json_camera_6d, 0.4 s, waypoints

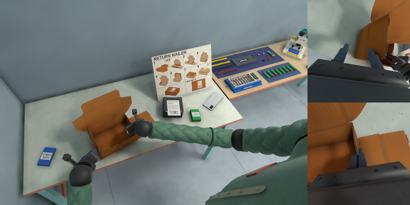R -138 134 1137, -42 3 91, 81 -44 38, 3. L -316 253 941, -18 -15 97, 75 -67 3, 60. Base. Camera 1007, 4 -62 -78
{"right": {"position": [-0.138, 0.134, 1.137], "rotation": [-0.406, -0.900, -0.160, 0.814, -0.436, 0.385], "gripper": 0.003}, "left": {"position": [-0.316, 0.253, 0.941], "rotation": [-0.642, -0.730, -0.232, 0.745, -0.666, 0.034], "gripper": 0.060}, "base": [0.000, 0.000, 0.000]}

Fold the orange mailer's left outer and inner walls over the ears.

{"right": {"position": [-0.138, 0.136, 1.140], "rotation": [-0.412, -0.895, -0.171, 0.808, -0.446, 0.386], "gripper": 0.000}, "left": {"position": [-0.283, 0.227, 0.999], "rotation": [-0.669, -0.723, -0.174, 0.734, -0.679, -0.005], "gripper": 0.052}, "base": [0.000, 0.000, 0.000]}
